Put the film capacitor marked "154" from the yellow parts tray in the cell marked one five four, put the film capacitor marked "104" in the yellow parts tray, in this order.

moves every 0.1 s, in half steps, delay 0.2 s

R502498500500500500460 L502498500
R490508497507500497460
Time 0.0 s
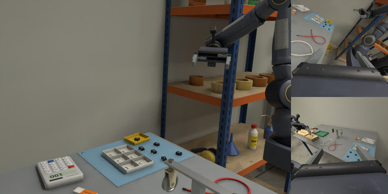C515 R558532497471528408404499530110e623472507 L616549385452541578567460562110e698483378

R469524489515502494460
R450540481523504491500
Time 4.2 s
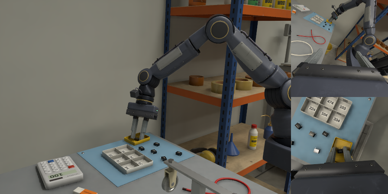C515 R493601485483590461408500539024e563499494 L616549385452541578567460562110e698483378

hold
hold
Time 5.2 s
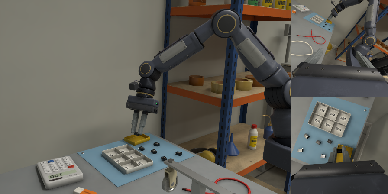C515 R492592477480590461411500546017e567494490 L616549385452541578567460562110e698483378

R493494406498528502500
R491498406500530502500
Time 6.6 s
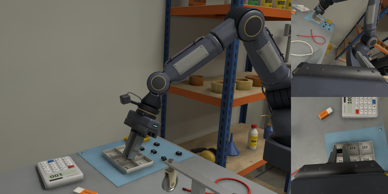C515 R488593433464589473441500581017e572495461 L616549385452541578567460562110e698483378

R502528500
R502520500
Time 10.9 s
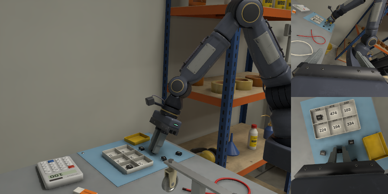C515 R507602461463591480452500588017e577486477 L616549385452541578567460562110e698483378

R484452530
R470458554
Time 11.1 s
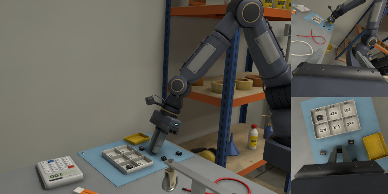C515 R507600461463591480452500588017e578486477 L615549385452541578567460562110e698483378

R461472571
R456484579498500502500
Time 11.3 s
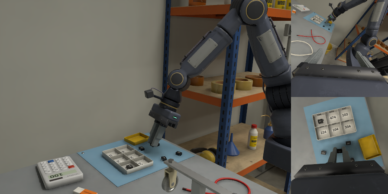C515 R505595464463591480452500588017e580484478 L616549385452540578567460562110e698483378

R459496571
R465502562
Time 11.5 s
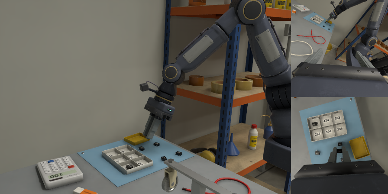C515 R501591472463591480452500588017e579484481 L616549385452540578567460562110e698483378

R476508543500500502500
R488512525
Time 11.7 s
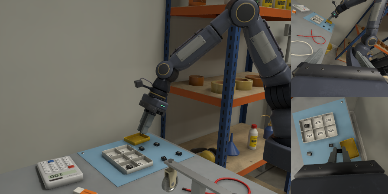C515 R496591479463590479452501587017e576486484 L616549385452541578567460562110e698483378

R498506512502500502500
R501500504
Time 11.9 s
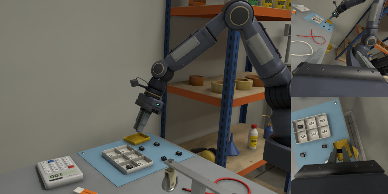C515 R493592484463590479451501587017e574488486 L616549385452541578567460562110e698483378

hold
hold
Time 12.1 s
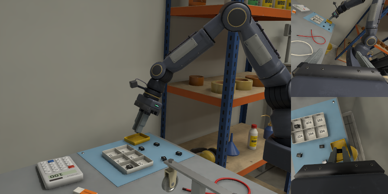C515 R492593486462590479451500587017e573489486 L615549385452541578567460562110e698483378

R502512500498500500500
R502524498
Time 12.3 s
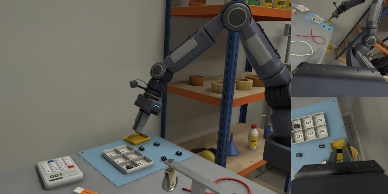C515 R492593486462590479451499587017e573489486 L616549385452541578567460562110e698483378

R502528498
R502528500
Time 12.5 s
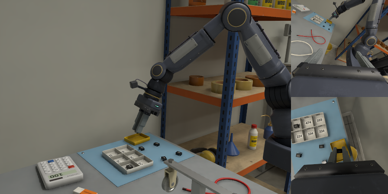C515 R492594486462590479451500587017e572489486 L616549385452541578567460562110e698483378

R502520500
R502512500500500500510
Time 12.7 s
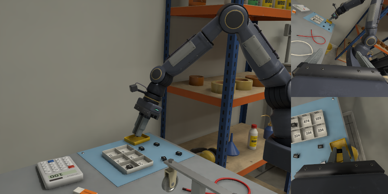C515 R492598486462590479451500587017e570491486 L616549385452541578567460562110e698483378

R504506501500500500507
hold
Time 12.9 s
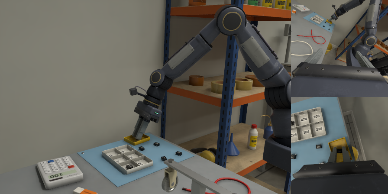C515 R492600486462590479451500587017e569492487 L615549385452541578567460562110e698483378

hold
hold
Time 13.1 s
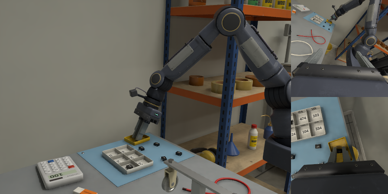C515 R492601486462590479451500587017e568493487 L616549385452541578567460562110e698483378

hold
hold
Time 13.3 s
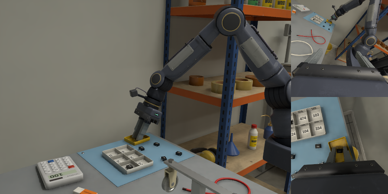C515 R492601486462590479451500587024e568493487 L616549385452541578567460562110e698483378

hold
R502480500
R502460500
R508438497
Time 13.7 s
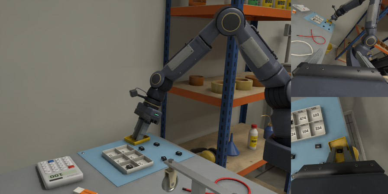C515 R492601486462590479451500587024e568493487 L616549385452541578567460562110e698483378

R515424496500500500540
R527418492500500500540
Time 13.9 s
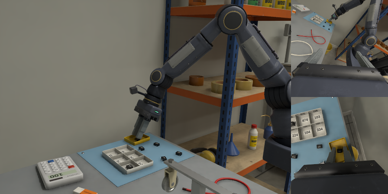C515 R492597486462590479451500587024e571491486 L615549385452541578567460562110e698483378

R536422489500500500540
R538436489500500500540
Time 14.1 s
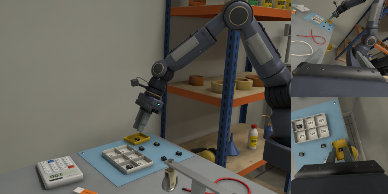C515 R494589485462590479451500587024e576487486 L616549385452541578567460562110e698483378

R536450489500500500540
R529468492500500498540
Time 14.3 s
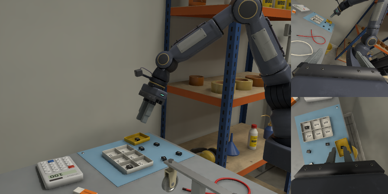C515 R497581484462590479452500587024e583482488 L616549385452541578567460562110e698483378

R519482495500500498540
R508492497500500500540
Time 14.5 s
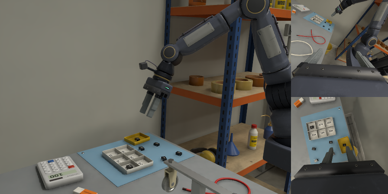C515 R501575483462590479452500588048e589479490 L616549385452541578567460562110e698483378

R504498499500498500534
hold
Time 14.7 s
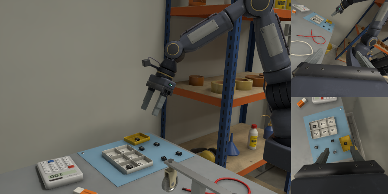C515 R503573482462590479452500588076e591477491 L616549385452541578567460562110e698483378

hold
hold
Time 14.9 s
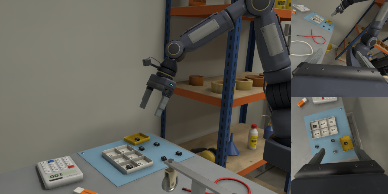C515 R504573482462590479451500587105e591477491 L616549385452541578567460562110e698483378

hold
hold
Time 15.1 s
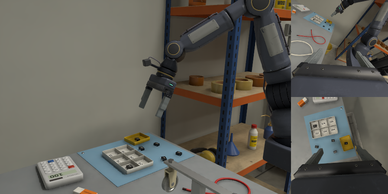C515 R504573482463590479451500587110e591477491 L616549385452541578567460562110e698483378

hold
hold
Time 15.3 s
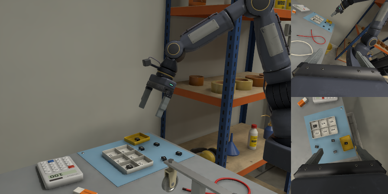C515 R504573482463590479451500587110e591477491 L616549385452541578567460562110e698483378

hold
hold
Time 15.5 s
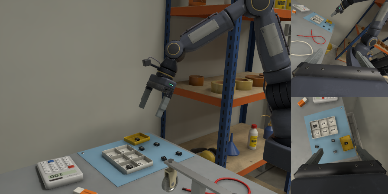C515 R504573482463590479451500587110e591477491 L616549385452541578567460562110e698483378

hold
hold
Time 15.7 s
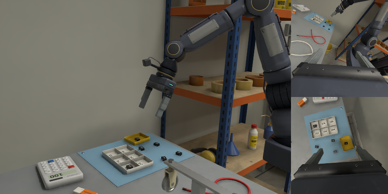C515 R504573482463590479451500587110e591477491 L616549385452541578567460562110e698483378

done
